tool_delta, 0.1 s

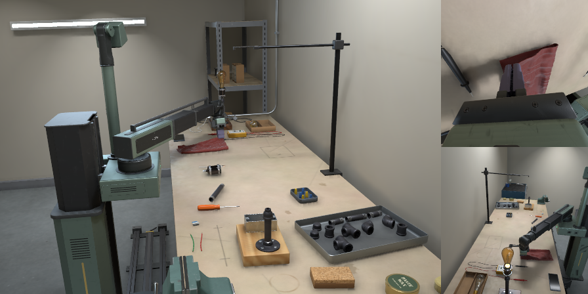R -19 652 2315, 10 94 -32, 28 -34 -90, 2. Base. Camera 705, -1 30 96, 100 3 0

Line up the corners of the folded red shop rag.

R500499503500500500498 B500500500
